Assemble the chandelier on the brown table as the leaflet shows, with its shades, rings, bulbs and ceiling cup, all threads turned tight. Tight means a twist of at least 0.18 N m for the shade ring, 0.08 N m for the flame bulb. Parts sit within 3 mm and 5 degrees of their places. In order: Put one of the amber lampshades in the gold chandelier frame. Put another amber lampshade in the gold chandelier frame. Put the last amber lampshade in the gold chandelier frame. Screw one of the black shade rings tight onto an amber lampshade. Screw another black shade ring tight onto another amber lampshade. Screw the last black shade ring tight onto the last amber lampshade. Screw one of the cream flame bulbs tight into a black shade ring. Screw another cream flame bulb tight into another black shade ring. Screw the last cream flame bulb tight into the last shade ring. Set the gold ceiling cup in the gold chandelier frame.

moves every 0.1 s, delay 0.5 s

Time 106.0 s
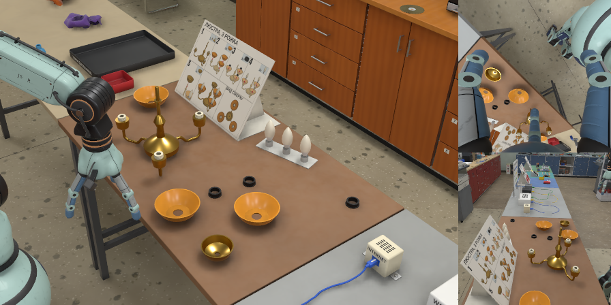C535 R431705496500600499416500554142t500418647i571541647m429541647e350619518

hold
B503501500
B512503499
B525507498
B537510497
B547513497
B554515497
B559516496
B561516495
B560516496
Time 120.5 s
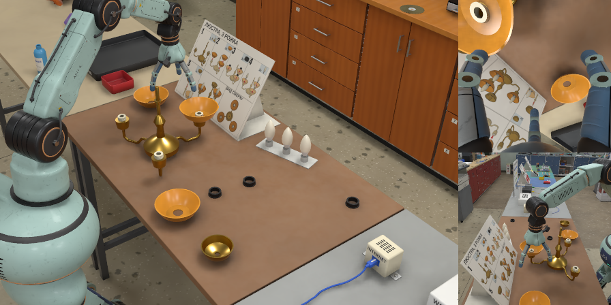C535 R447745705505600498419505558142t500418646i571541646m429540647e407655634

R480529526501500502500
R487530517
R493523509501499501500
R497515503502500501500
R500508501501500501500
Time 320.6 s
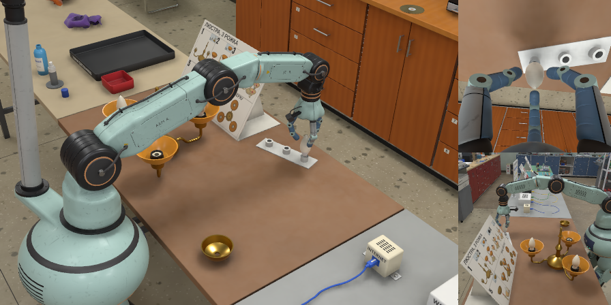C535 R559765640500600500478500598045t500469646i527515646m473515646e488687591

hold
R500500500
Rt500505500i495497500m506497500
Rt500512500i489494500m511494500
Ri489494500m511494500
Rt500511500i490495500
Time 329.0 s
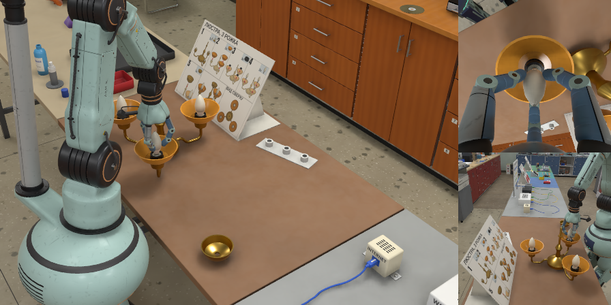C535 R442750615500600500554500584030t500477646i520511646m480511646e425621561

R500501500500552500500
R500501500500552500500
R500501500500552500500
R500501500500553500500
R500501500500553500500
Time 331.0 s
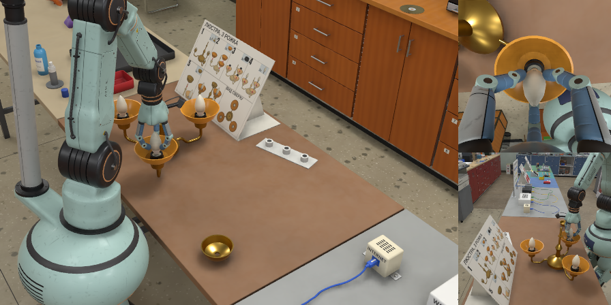C535 R442750615500600500502500400031t500476646i520512646m479511646e425621561

R500499500500450500500t500499500i502501500
R500500500500447500500
R500500500500446501500t500499500m499501500
R500500500500447501500
R501500500500447500500
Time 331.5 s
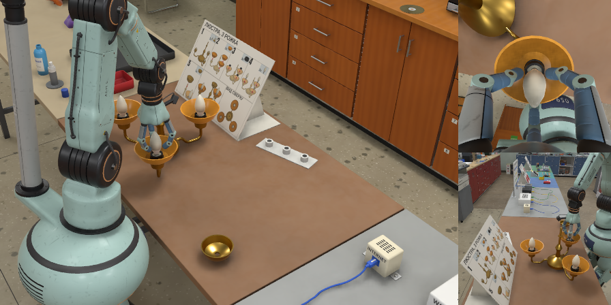C535 R442750615500600500551500414040t500471646i524514646m475513647e425621561

R500500500500447500500
R500500500500447500500
R500499500500446500500
R500499500500447501500
R500500500500448501500
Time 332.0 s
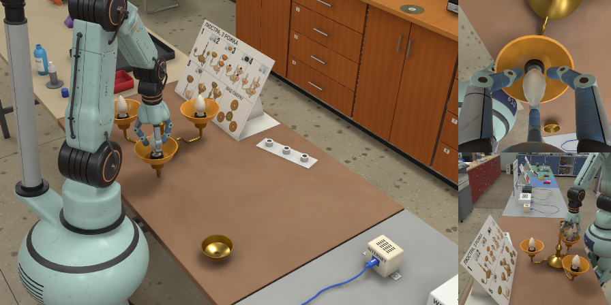C535 R442750615500600500600500497043t500470646i526515646m474515647e425621561

R500500500500447500500
R500500500501447500500
R500500500500446500500
R500500500500446500500
R500500500500447500500
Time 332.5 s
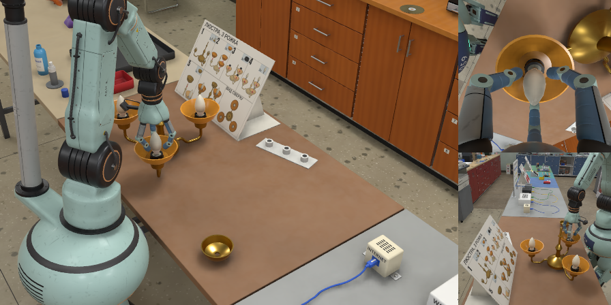C535 R442750615500600500556500583044t500470646i526515646m474515647e425621561

R500499500500446500500
R500499500500447500500
R500500500500447500500
R500500500500449500500
R500500500500456500500
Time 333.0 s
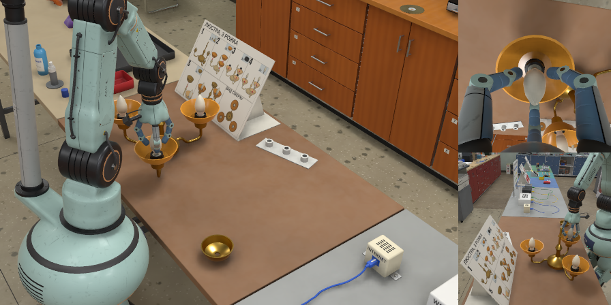C535 R442750615500600500460500592044t500470646i526515646m474515647e425621561

R500500500500465500500
R500500500500480500500
hold
hold
hold
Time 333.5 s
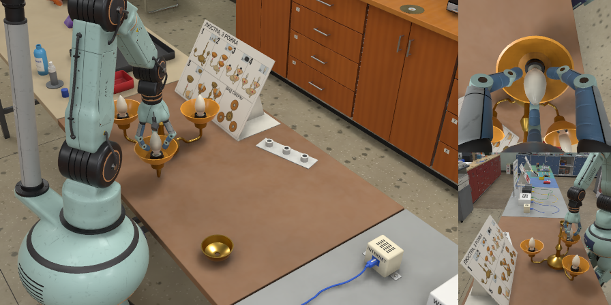C535 R442750615500600500401500514044t500470646i526515646m474515647e425621561

R500500500500502500500t500511500i490494500m510494500
R500500500500505500500
R500500500500507500500t500511500i490494500m511494500
R500500500500509500500t500500499i497499498m503499498
R500501500500518500500t500504497i491496495m508496495
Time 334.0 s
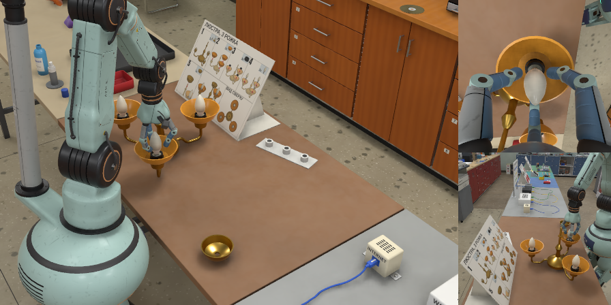C535 R442749615500600500400500503044t500470646i526515646m474515647e425621561

R500501500500529500500t500509495i486493492m513492492
R500500500500541500500t500506497i491495495m508495495
R500500500500550500500t500506497i490495495m509494495
R500500500500553500500t500508497i489494495m510494495
R500500500500554500500t500509496i487494494m512493494
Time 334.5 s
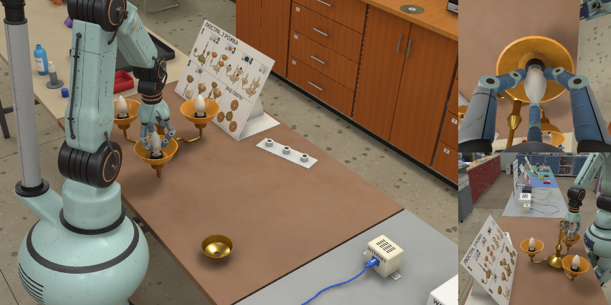C535 R442749615500600500402500521031t500477647i521512647m480512647e425621561

R501500500500555500500
R501500500500555500500
R500499500500555500500m511493495
R500499500500554500500
R500500501500553500500
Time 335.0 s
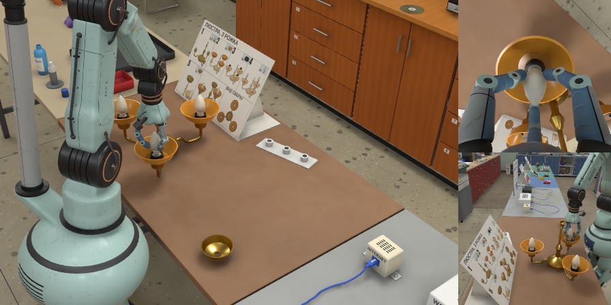C535 R442750615500600500456500590030t500477646i520511646m480511646e425621561

R500500501500553500500
R501499500500555500500
R501499500500554500500
R500500500500555500500
R500500500500554500500
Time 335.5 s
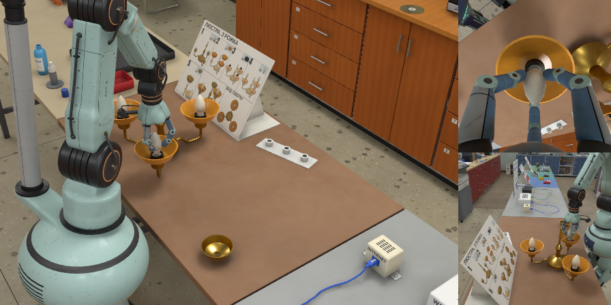C535 R442750615500600500562500578030t500477646i520511646m480511646e425621561

R500500500500555500500
R500500500500554500500
R500500500500554500500
R500500500499555500500
R500500500499555500500
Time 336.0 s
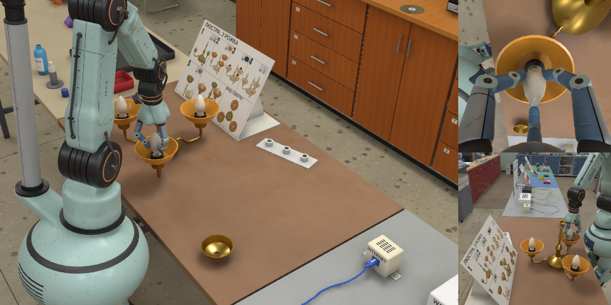C535 R442750615500600500600500497030t500477646i520511646m480511646e425621561

R500500500500554500500
R500500500500545500500
R500500500500534500500
R500499500500519499500
R500499500500507500500t500507498i490494496m510494496
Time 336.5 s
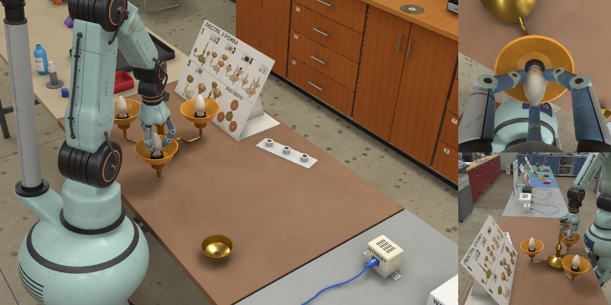C535 R442750615500600500549500413030t500477646i520512646m480511646e425621562

R500500500500501500500t500506498i492495496m508495496
Rt500505498i492495497m508496497
hold
Rt500504498i494497497m506497497
R500500500500498500500t500502499i498499499m502499499
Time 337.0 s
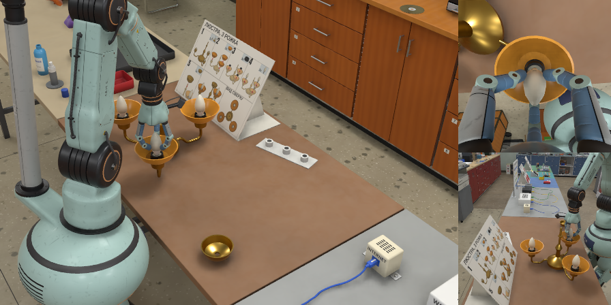C535 R442750615500600500499500400030t500477646i520511646m480511646e425621561

R500500500500495500500t500499500i501501500m499500500
R500500500500492500500t500497500i503501500m497501500
R500500500500488500500t500495500i504502500m496502500
R500500500500478500500
R500500500500466500500m498502500
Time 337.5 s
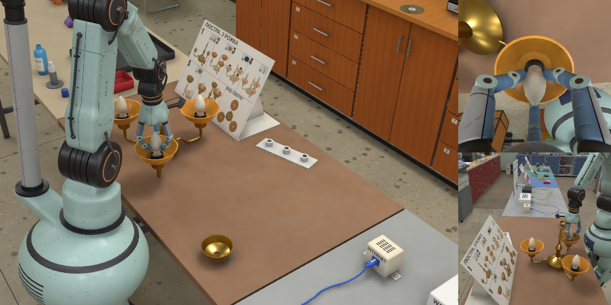C535 R442750615500600500500500400031t500477646i521512646m479511646e425621561

R500500500500456500500m499502500
R500500500500450500500t500499500i501501500
R500500500500447500500
R500500500500447500500t500499500
R500500500500447500500t500499500
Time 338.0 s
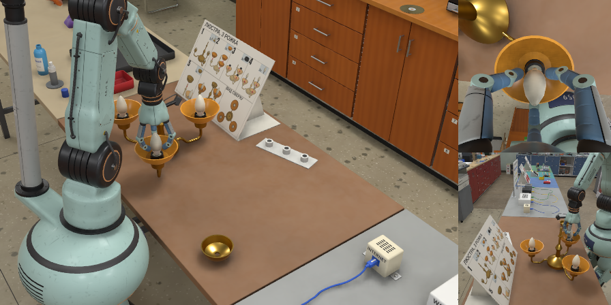C535 R442750615500600500535500406041t500472646i525514646m475513646e425621561

R500499500500447500500t500499500
R500499500500447501500t500500501
R500500500500447501500
R500501500500446500500
R500500500500447500500
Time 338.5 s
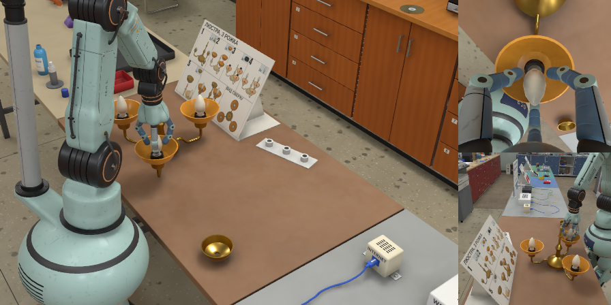C535 R442750615500600500597500477043t500470646i526515646m475515646e425621561

R500500500500447500500
R500500500500446500500
R500500500500447500500
R500500500500447500500
R500500500500447500500
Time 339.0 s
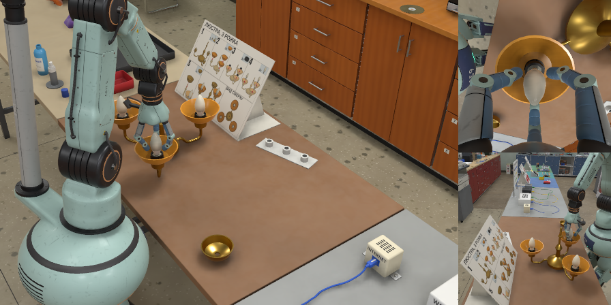C535 R442750615500600500572500570043t500470647i526515646m475515646e425621561

R500500500500447500500
R500500500500447500500
R500500500500447500500
R500500500500446500500
R500500500500448500500
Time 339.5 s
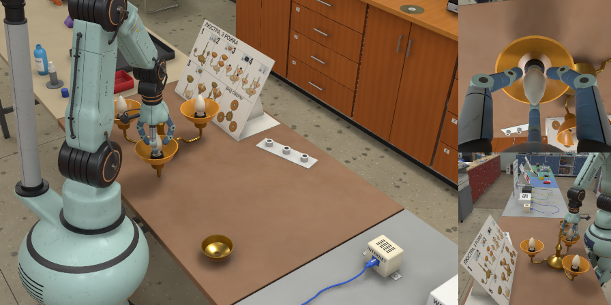C535 R442750615500600500479500598043t500470647i526515646m475515646e425621561

R500500500500456500500
R500500500500466500500
R500500500500480500500
hold
hold
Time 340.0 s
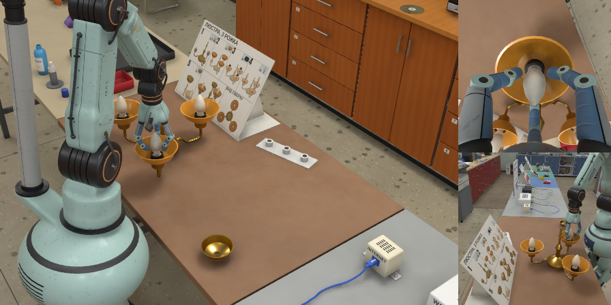C535 R442750615500600500406500535043t500470647i526515646m475515646e425621561

hold
R500500500500502500500t500512500i490495500m510494500
R500500500500505500500
R500500500500507500500t500512500i490494500m510494500
R500500500500509500500t500503498i498498498m502499498
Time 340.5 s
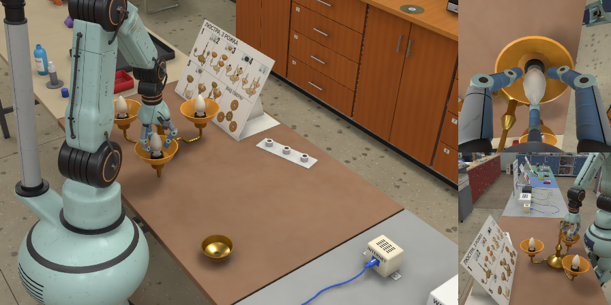C535 R442750615500600500400500502043t500470647i526515646m475515646e425621561

R500501500500518500500t500507495i493495495m507495495
R500501500500529500500t500511493i487492492m512492492
R500500500500542500500
R500500500500550500500
R500499500500554500500
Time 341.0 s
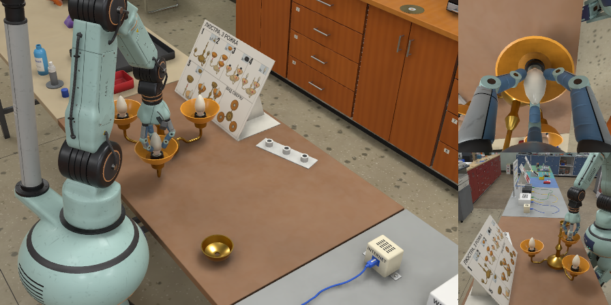C535 R442750615500600500401500512031t500477648i521512648m480512648e425621561

R500499500500554500500t500511496
R500500500500554500500
R499499500500553500500
R500499500500555500500
R500500500500555500500
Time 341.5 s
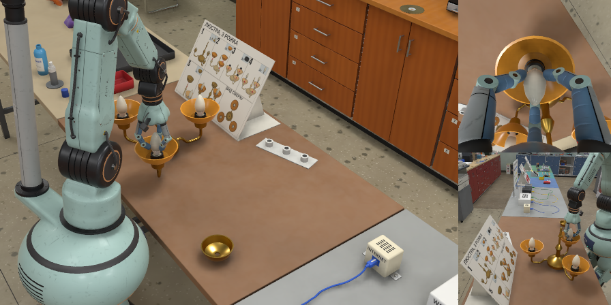C535 R442750615500600500448500585030t500477646i520512646m481512646e425621562

R500500500500554500500
R500499500500555500500
R500499500500554500500
R500500500500553500500i488494494m511491494
R500500500500554500500
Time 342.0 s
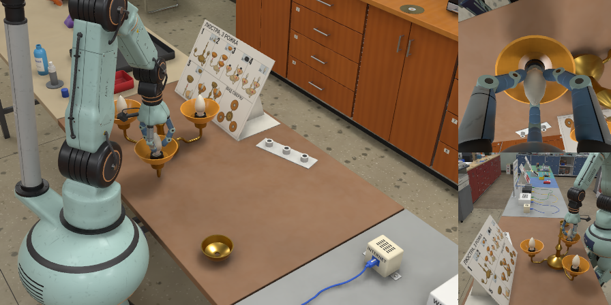C535 R442750615500600500536500593030t500477646i520511646m481512646e425621562

R500500501500554500500
R500500500500554500500
R500499500500554500500
R500500500500555500500
R500500500499555499500
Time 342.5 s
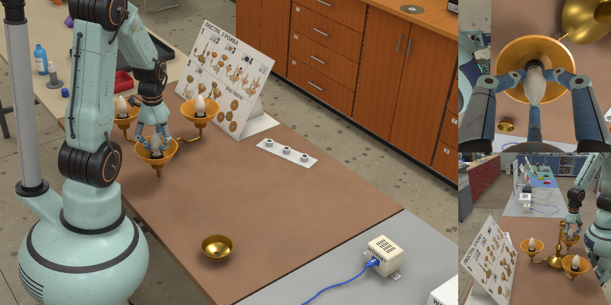C535 R442751615500600500598500517029t500477647i520512646m480511646e425621562

R500499500499555499500
R500500500500554500500
R500500500500545500500i489492495m512492494
R500499500500534500500
R500500500500520500500
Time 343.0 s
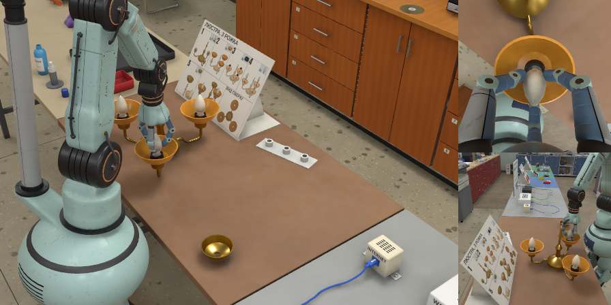C535 R442751615500600500567500426030t500477647i519512645m480511646e425621562

hold
hold
R500499500500498500500t500509496i492494496m509494496
R500499500500495500500t500503499i497498499m503498499
R501500500500492500500t500499500i501500500m499501500
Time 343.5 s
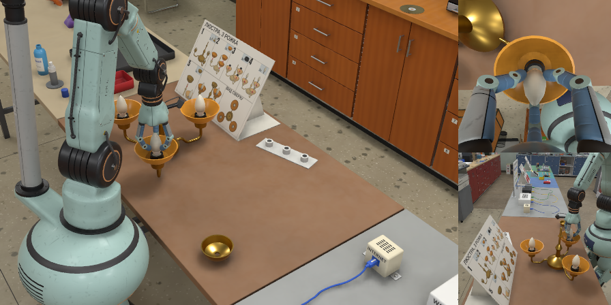C535 R442751615500600500499500400030t500477647i520512646m480511646e425621562

R500500500500488500500t500497500i503501500m497502500
R500500500500478500500t500495500i505502500m496502500
R500500500500465500500t500494500i506503500m496503500
R500500500500456500500t500496500i503502500
R500500500500450500500
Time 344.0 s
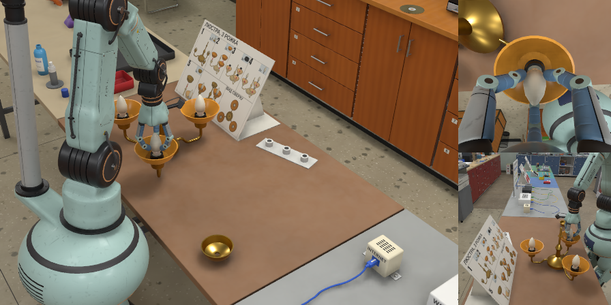C535 R442751615500600500505500400032t500476647i520513646m479512646e425621562

R500500500500448500500
R500500500500448500500i500500501
R500500500500446500500
R500500500500446500500
R500500500500447500500
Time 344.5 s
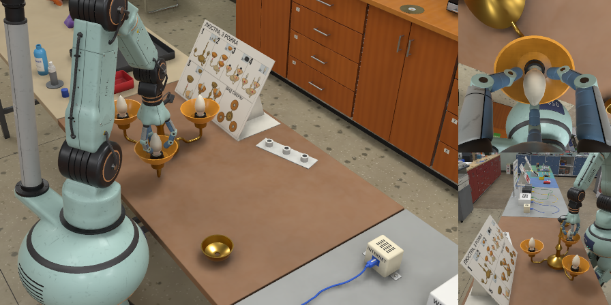C535 R442751615500600500567500426044t500470647i526515646m474515646e425621562

R500500500500447501500
R500500500500446501500
R500500500500447500500
R500500500500447500500
R500500500500447500500
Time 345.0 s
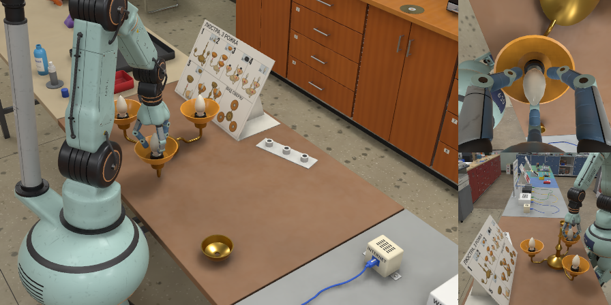C535 R442751615501600500599499516044t500470647i526515647m474515646e425621562

R500500500500447500500
R500500500500447500500
R500500500500447501500
R500500500500447501500
R500500500500447500500
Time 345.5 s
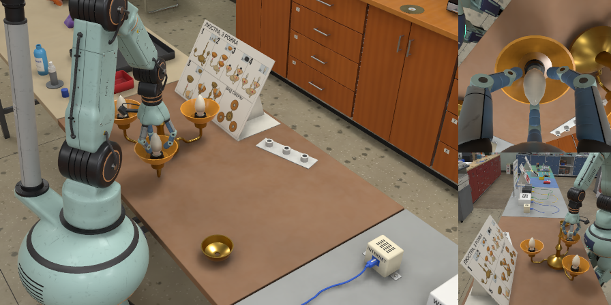C535 R442751615500600500529500596044t500470647i526515647m474515646e425621562

R500500500500447500500
R500500500500447500500
R500500500501448500500
R500500500501455500500
R500499500500465500500
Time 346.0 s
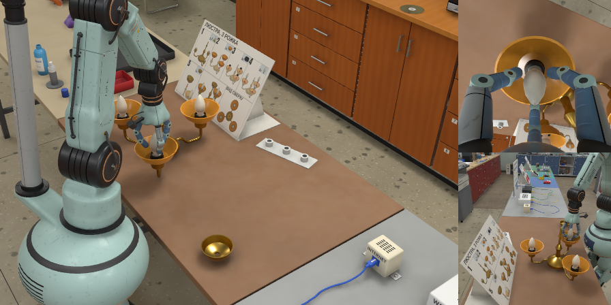C535 R442751615500600500435500576044t500470647i526515647m474515646e425621562

R500499500500480500500
R500500500500494500500
hold
hold
R500500500500502500500t500506500i494496500m504497500
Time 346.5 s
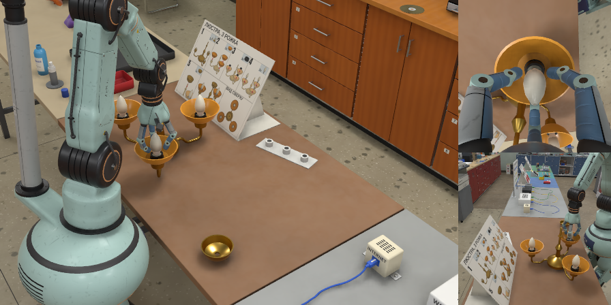C535 R442750615500600500400500509044t500470647i526515647m474515646e425621562

R500500500500504500500t500512500i489493500m510494500
R500500500500507500500t500512500i489493500
R500500500500510500500t500501500i497498499m509495500
R500501500500518500500t500505497i492495495m505497497
R500501500500529500500t500511494i485491491m511493493
